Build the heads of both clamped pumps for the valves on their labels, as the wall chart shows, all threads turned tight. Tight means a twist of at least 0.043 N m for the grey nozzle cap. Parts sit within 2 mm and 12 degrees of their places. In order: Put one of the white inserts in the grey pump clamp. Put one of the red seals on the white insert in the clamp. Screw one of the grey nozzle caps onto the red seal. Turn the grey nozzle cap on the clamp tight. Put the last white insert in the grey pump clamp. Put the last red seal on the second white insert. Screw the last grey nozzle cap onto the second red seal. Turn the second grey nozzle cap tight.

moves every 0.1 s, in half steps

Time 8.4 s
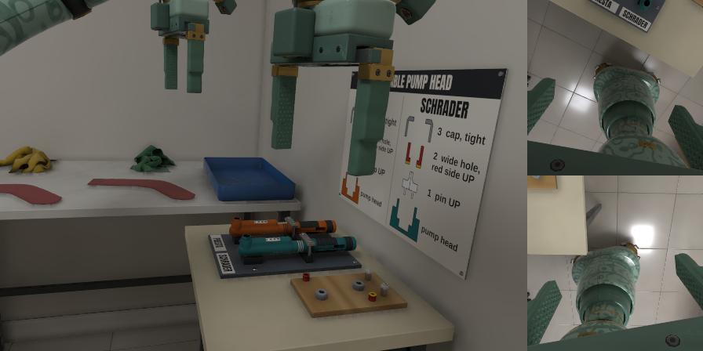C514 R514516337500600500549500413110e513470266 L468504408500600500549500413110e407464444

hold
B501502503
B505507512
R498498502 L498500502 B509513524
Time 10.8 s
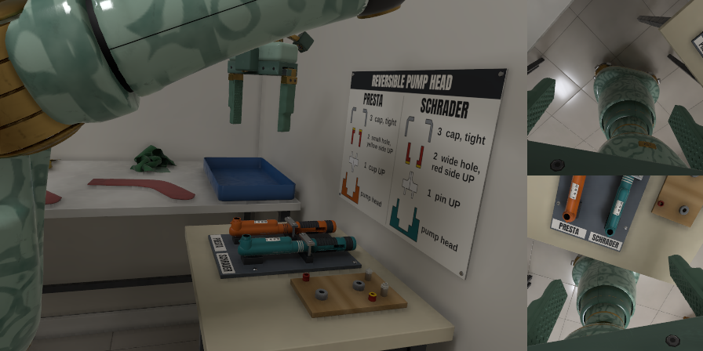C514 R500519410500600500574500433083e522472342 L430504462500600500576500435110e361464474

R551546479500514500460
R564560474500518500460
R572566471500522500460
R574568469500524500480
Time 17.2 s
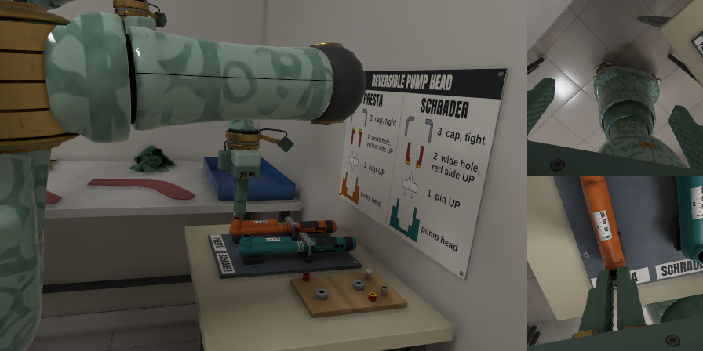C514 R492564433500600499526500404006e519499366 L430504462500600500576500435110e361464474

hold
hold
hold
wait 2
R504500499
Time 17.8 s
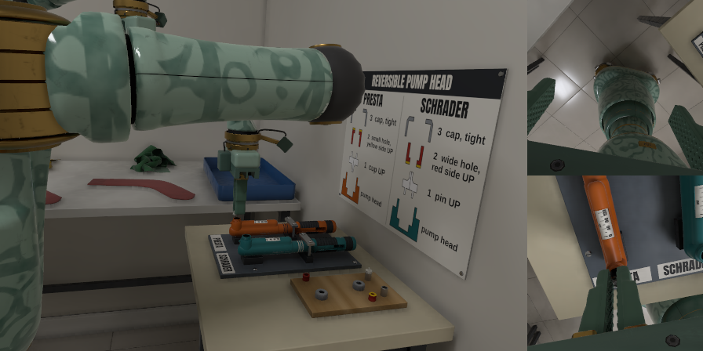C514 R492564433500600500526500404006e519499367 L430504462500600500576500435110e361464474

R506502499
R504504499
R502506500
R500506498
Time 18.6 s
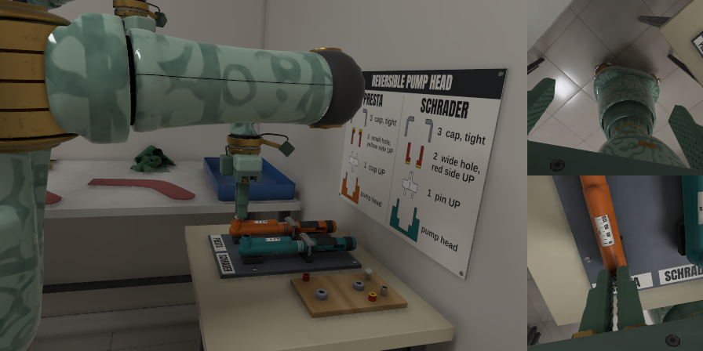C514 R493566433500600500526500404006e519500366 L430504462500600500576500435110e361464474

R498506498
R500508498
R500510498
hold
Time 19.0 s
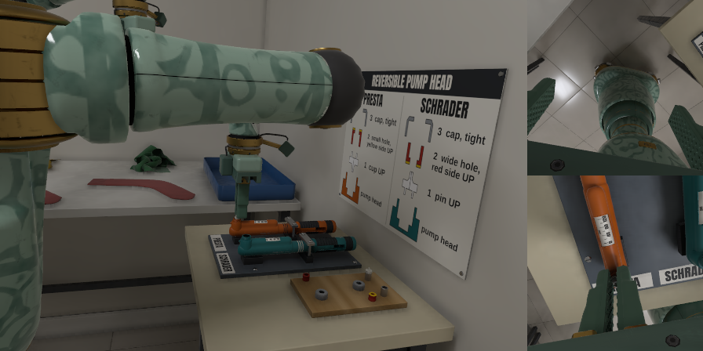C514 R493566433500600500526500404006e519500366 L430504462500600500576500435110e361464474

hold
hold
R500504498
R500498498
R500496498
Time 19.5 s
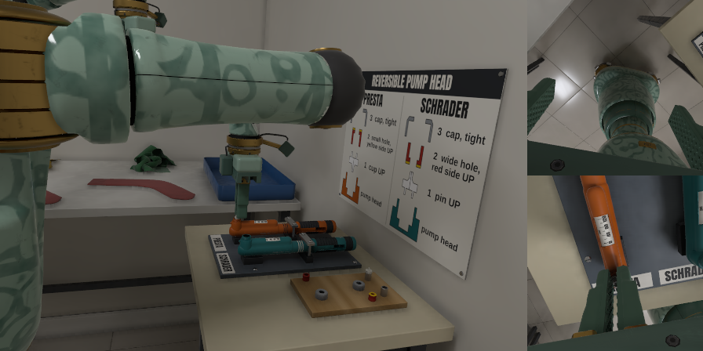C514 R493566433500600500526500404006e519500366 L430505462500600500576500435110e361464474

hold
R498500498
R498502500
R500504500
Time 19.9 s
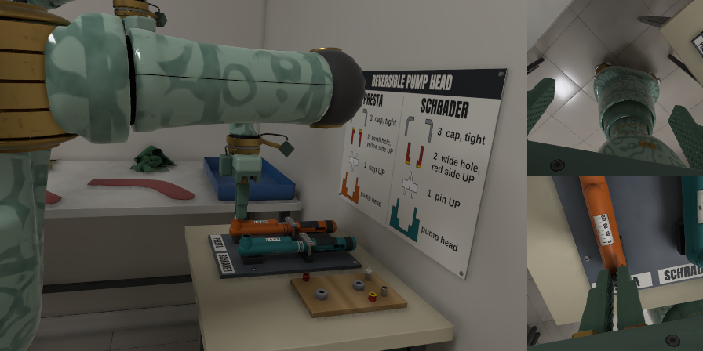C514 R493566433500600500526500404006e519500366 L430504462500600500576500435110e361464474

R500504500
R500504498
R500504498
hold
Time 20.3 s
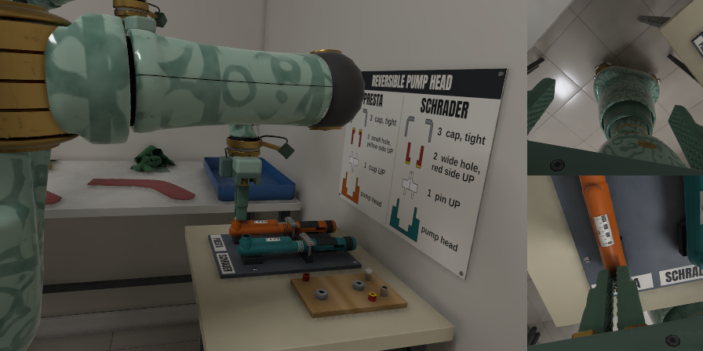C514 R493567433500600500526500404006e519501366 L430504462500600500576500435110e361464474

hold
hold
R500502500500500500510
hold
hold
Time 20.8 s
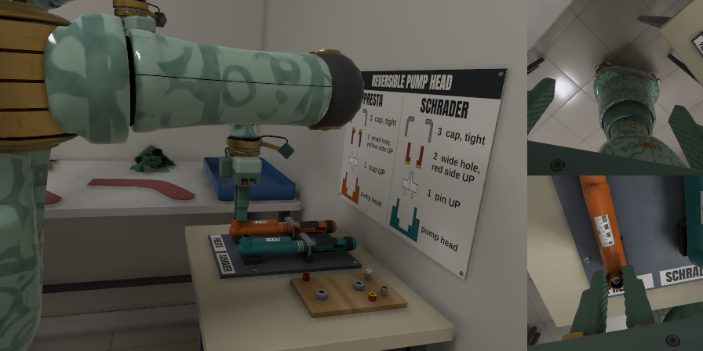C514 R493567433500600500526500404016e519501367 L430504462500600500576500435110e361464474

hold
R500500498
R500498498
R500492498
R500484498
R507480493500500500503
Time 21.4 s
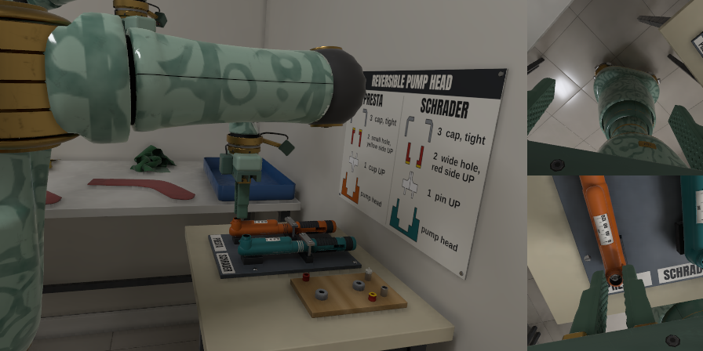C514 R493565433500600500526500404016e519500366 L430504462500600500576500435110e361464474

R519478482
R537480467
R554486452
R568492437
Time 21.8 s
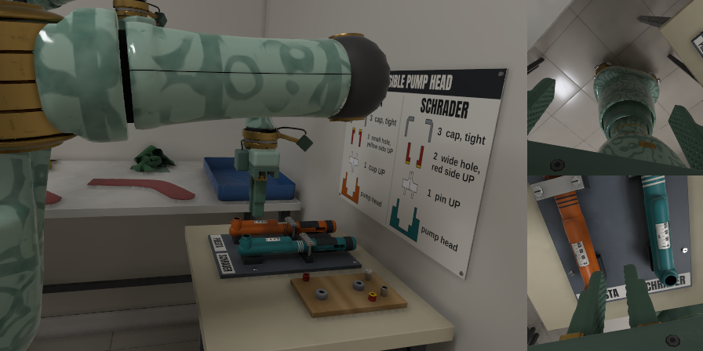C514 R502562425500600500526500404019e523497358 L430504462500600500576500435110e361464474

R577496429
R582500424
R584506424500500498500
R582512424
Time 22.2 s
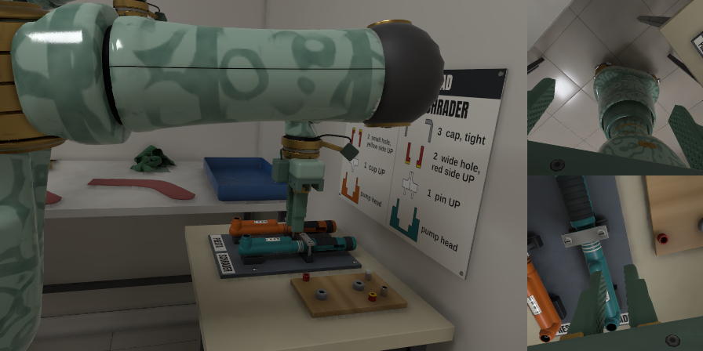C514 R520563408500600500526500404019e529496339 L430504462500600500576500435110e361464474

R582518426
R582524426
R581526429
R575526432
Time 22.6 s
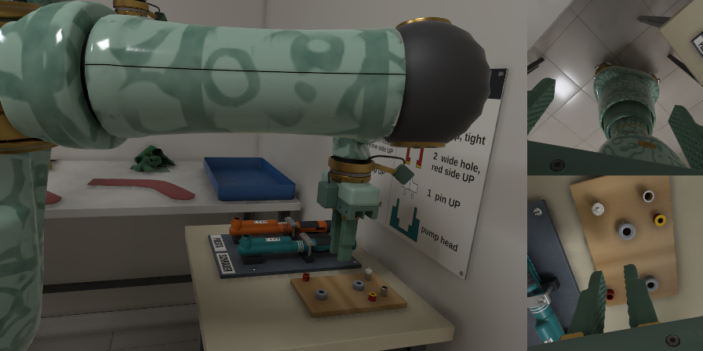C514 R538568393500600500526500404019e530498324 L430504462500600500576500435110e361464474

R566522439
R552518452
R535512467
R519506482
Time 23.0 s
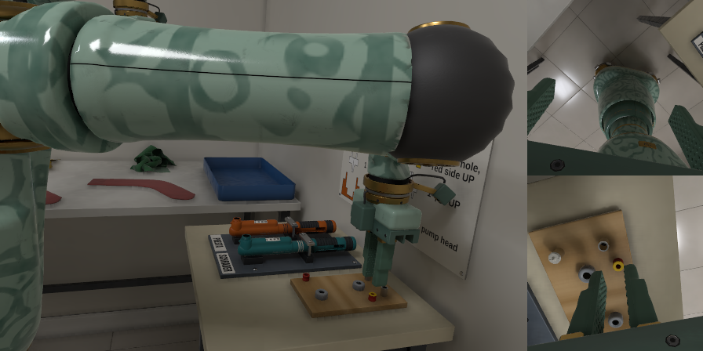C514 R548572383500600500526500404019e529500316 L430504462500600500576500435110e361464474

hold
hold
hold
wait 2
R500504500
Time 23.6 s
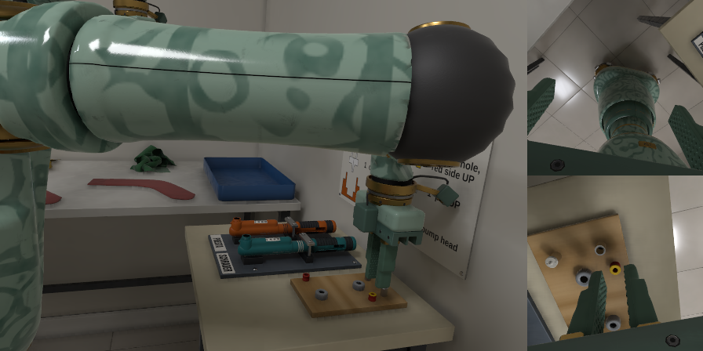C514 R548572383500600500526500404019e529500315 L430504462500600500576500435110e361464474

R500512500
R500518500
R500522500
R500520500
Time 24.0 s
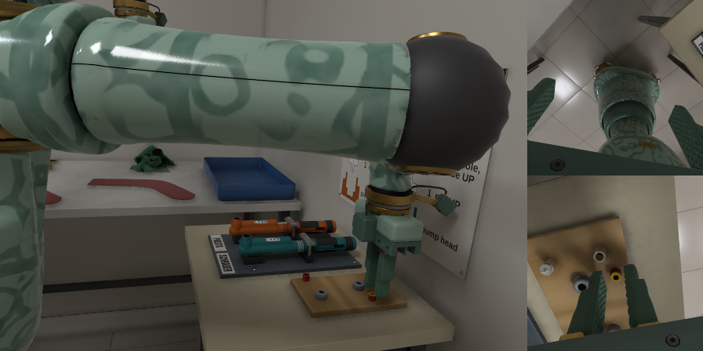C514 R548576383500600500526500404019e529501316 L430504462500600500576500435110e361464474

R500514498
R500510498
R500506500
R498502500
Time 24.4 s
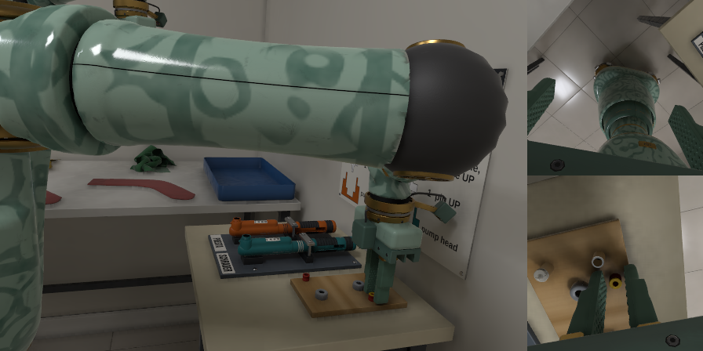C514 R549578383500600500526500404019e529503317 L430504462500600500576500435110e361464474

hold
hold
R500498500500500500481
hold
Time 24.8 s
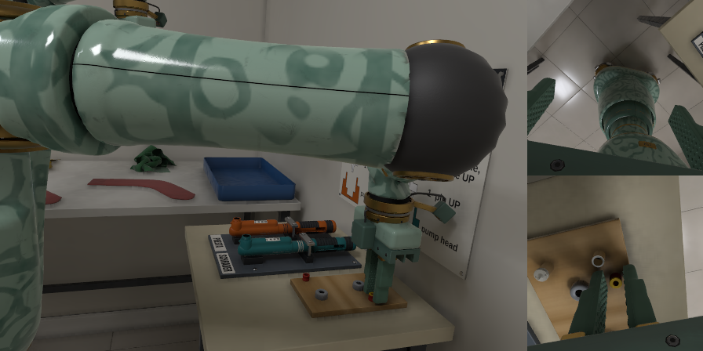C514 R548578383500600500526500404011e529503317 L430504462500600500576500435110e361464474

hold
R500500498
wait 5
R500500498
hold
hold
R500498498
R500494498
R498488500
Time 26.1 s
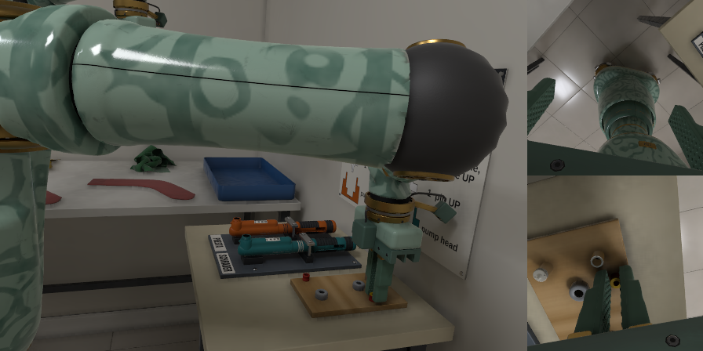C514 R549578383500600500526500404011e529502316 L430504462500600500576500435110e361464474

R496482503
R489478508
R479474518
R461472531
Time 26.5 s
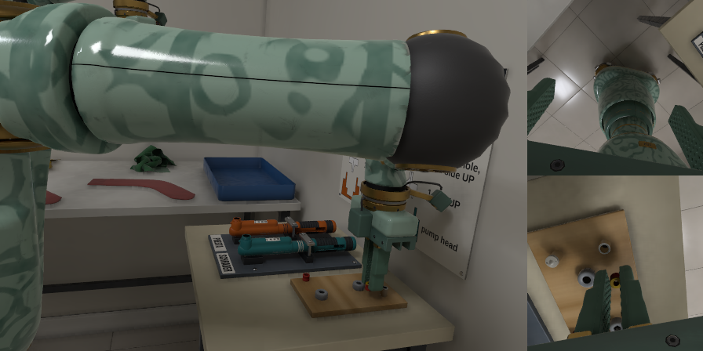C514 R546574385500600500526500404011e529501317 L430504462500600500576500435110e361464474

R447470546
R433470557
R426468564
R424470564
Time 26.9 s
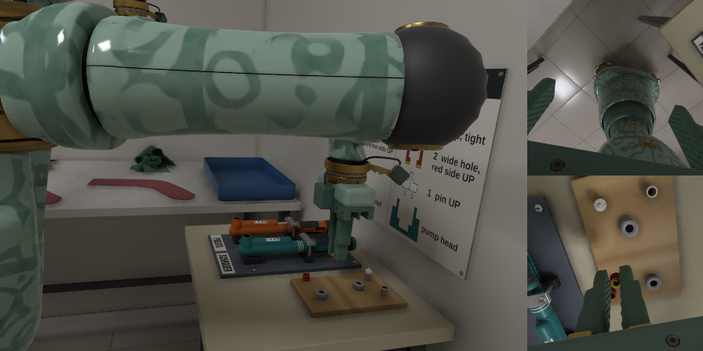C514 R533567397500600500526500404011e530498326 L430504462500600500576500435110e361464474

R422472565
R421478567
R421484567
R421490567
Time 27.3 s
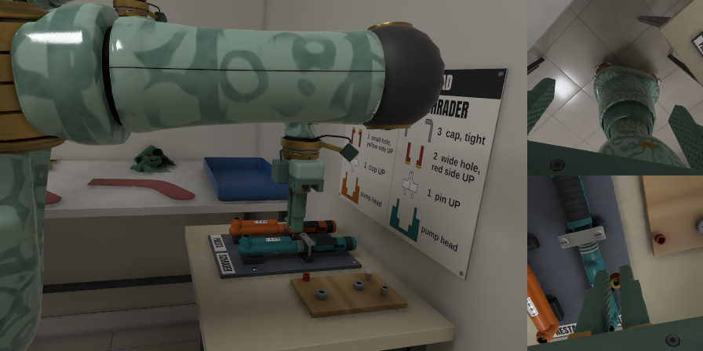C514 R516562412501600499526499404011e528496341 L430504462500600500576500435110e361464474

R421496567
R424500566
R428504564
R440506551
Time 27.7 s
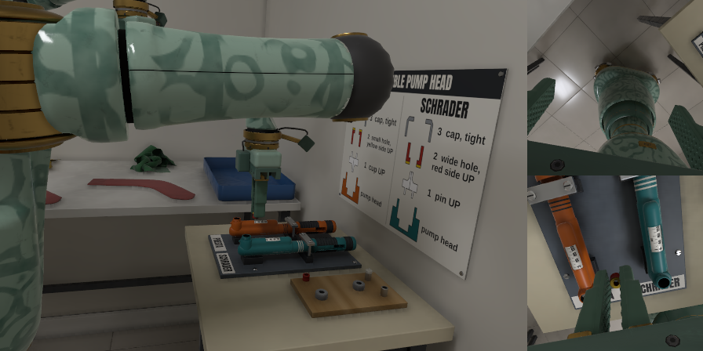C514 R499562426500600499526499404011e523497359 L430504462500600500576500435110e361464474

R452508539
R470508524
R484506513
hold
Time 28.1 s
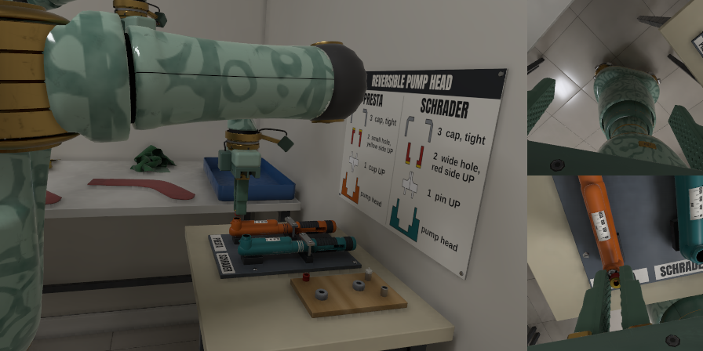C514 R492564432500600500526500404011e519499366 L430504462500600500576500435110e361464474

R498500500
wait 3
R500502500
R502506502
R500506500
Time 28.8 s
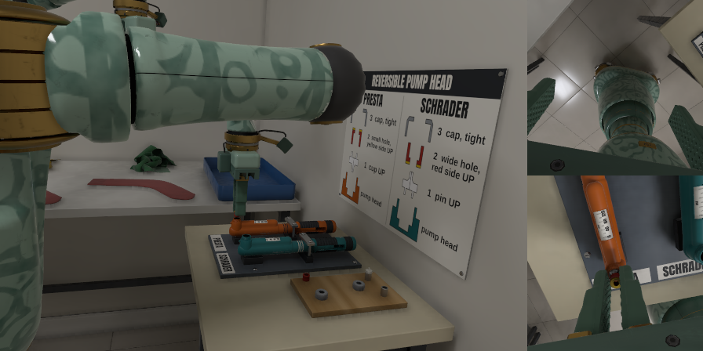C514 R492565433500600500526500404011e519499367 L430504462500600500576500435110e361464474

R500506500
R500504498
R500504498
R498504498
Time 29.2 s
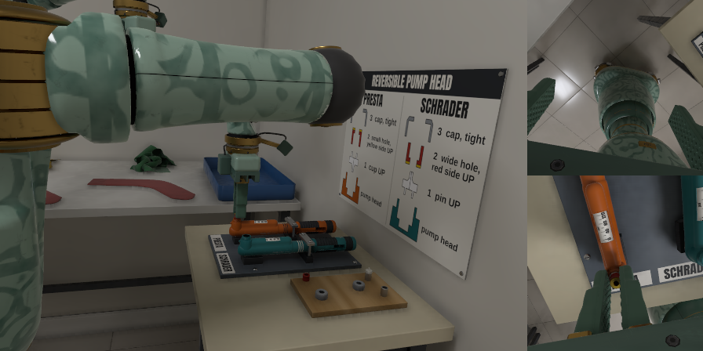C514 R492566433500600500526500404011e519500367 L430504462500600500576500435110e361464474

R498506500
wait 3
R500502500
R498498500
hold
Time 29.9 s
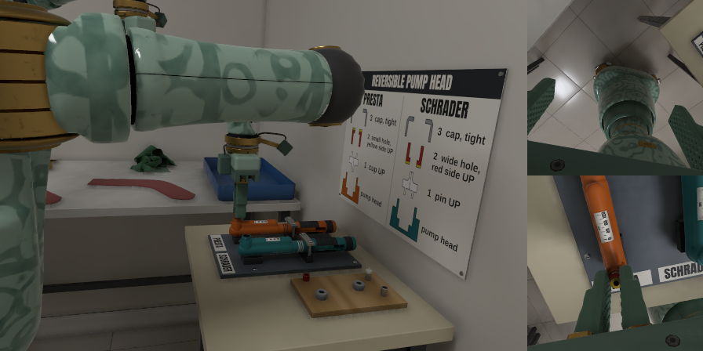C514 R492566433500600500526500404011e519500367 L430505462500600500576500435110e361464474

hold
R500500498
R500502498
R500504498
R500504500
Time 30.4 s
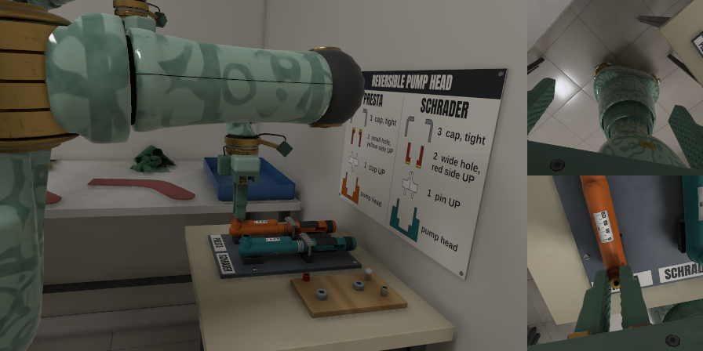C514 R492567433500600500526500404011e519500367 L430504462500600500576500435110e361464474

hold
hold
R498500498
hold
hold
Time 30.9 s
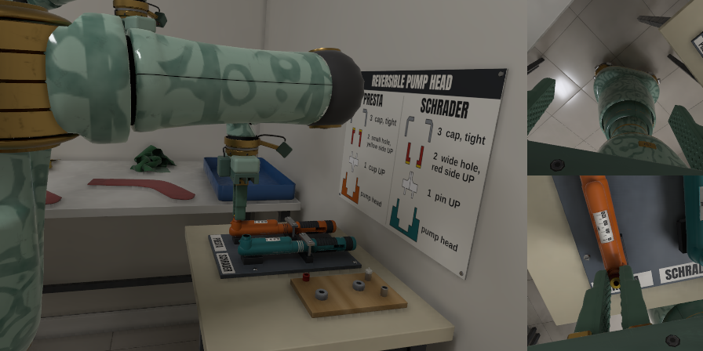C514 R492567433500600500526500404011e519500367 L430504462500600500576500435110e361464474

hold
R500498500500500500510
R500498500500500500508
hold
hold
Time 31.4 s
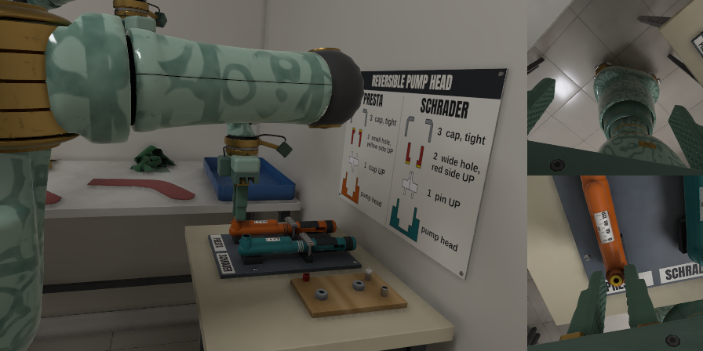C514 R492567433500600500526500404019e519500367 L430504462500600500576500435110e361464474

R500500498
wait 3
R500496500
R500492500
R500488498
R501484494500500500509
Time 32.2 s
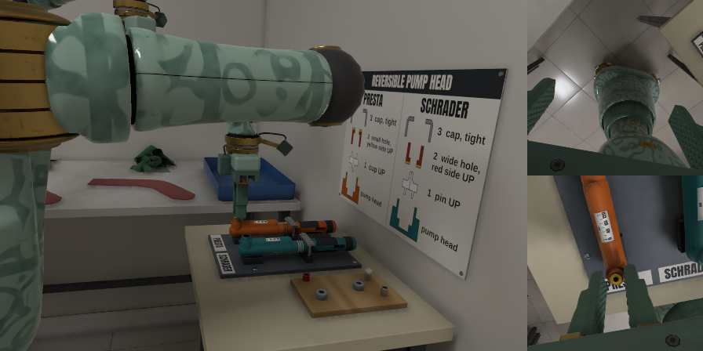C514 R492566433500600500526500404019e519499367 L430504462500600500576500435110e361464474

R509482484
R521484470
R538488449
R551492430
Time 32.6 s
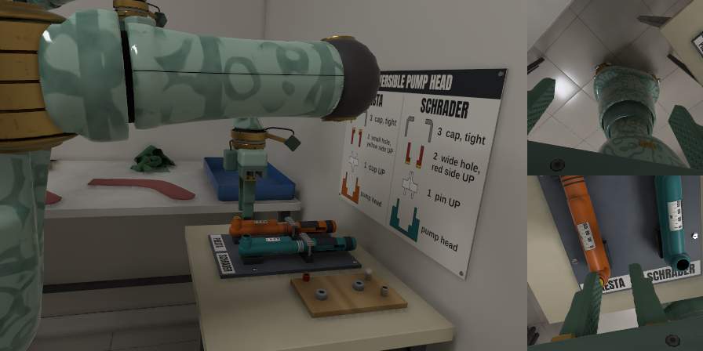C514 R497563426500600500526500404028e522497359 L430504462500600500576500435110e361464474

R556496417
R561500412
R563506410
R561516410
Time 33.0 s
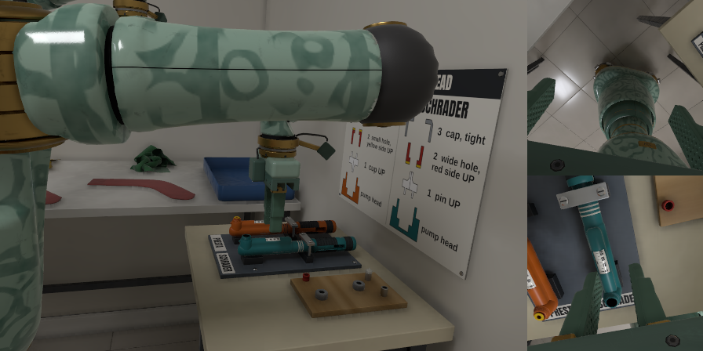C514 R510563408500600500526500404028e529496339 L430504462500600500576500435110e361464474

R561524412
R560530416
R553530423
R543528435
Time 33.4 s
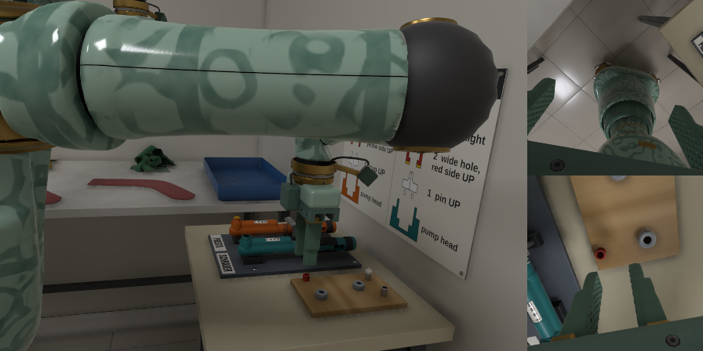C514 R522569390500600500526500404028e530499319 L430504462500600500576500435110e361464474

R532520454
R521512472
R510504486
R501500496
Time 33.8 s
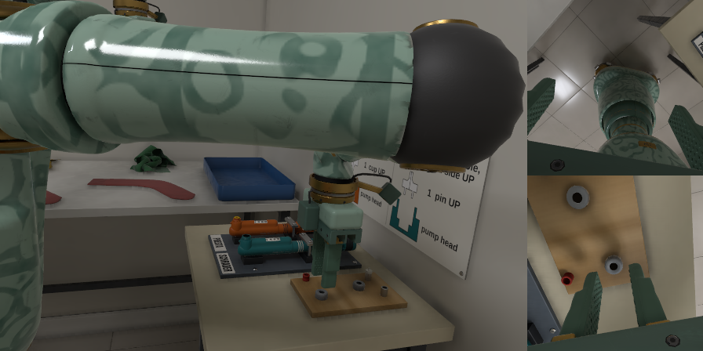C514 R528572383500600500526500404028e529500312 L430504462500600500576500435110e361464474

hold
hold
hold
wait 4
R500504502
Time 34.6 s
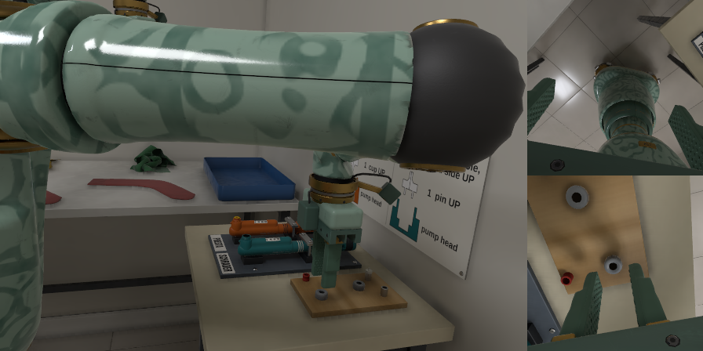C514 R527572383500600500526500404028e529500312 L430504462500600500576500435110e361464474

R500512502
R500518502
R500520500
R500518500
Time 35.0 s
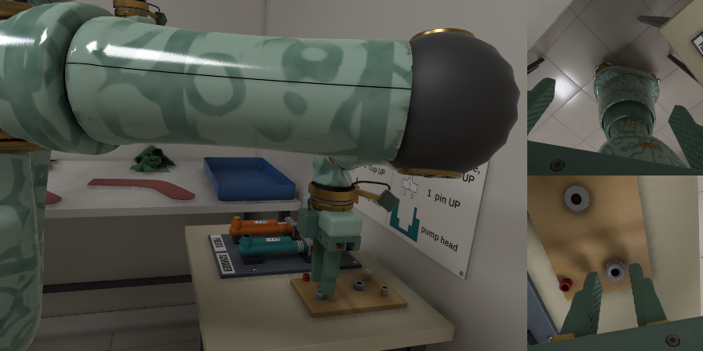C514 R528576383500600500526500404028e529502313 L430504462500600500576500435110e361464474

R500516500
R500512500
R500508500
hold
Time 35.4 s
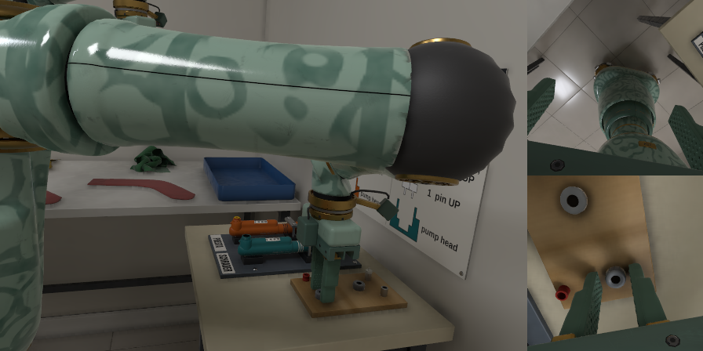C514 R528579383500600500526500404028e529503314 L430504462500600500576500435110e361464474

hold
R498498500500500500483
hold
hold
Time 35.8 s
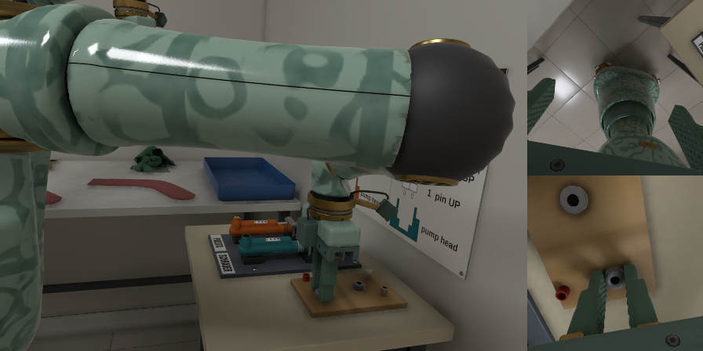C514 R528579383500600500526500404018e529503314 L430504462500600500576500435110e361464474

R500498498
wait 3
R500498500
R500494500
R500488500
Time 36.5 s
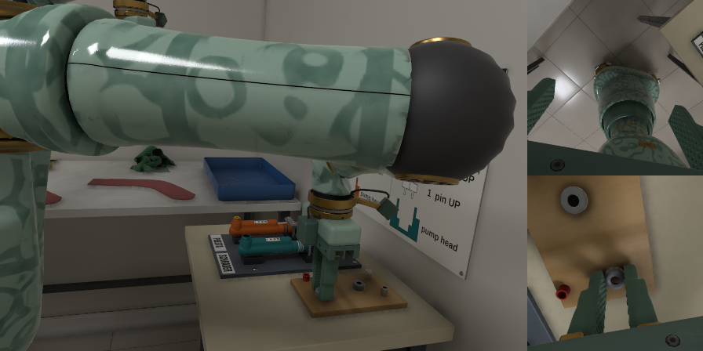C514 R528578383500600500526500404018e529503314 L430504462500600500576500435110e361464474

R498482500
R491478508500496500500
R483474519500492500500
R472468535500484500500
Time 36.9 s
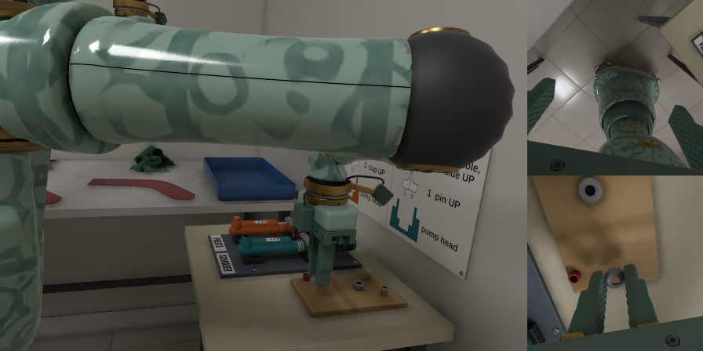C514 R525573386500600500531500405018e529501315 L430504462500600500576500435110e361464474

R460464552500478500500
R450462564500474500500
R446462573500470500500
R442468575500468500500
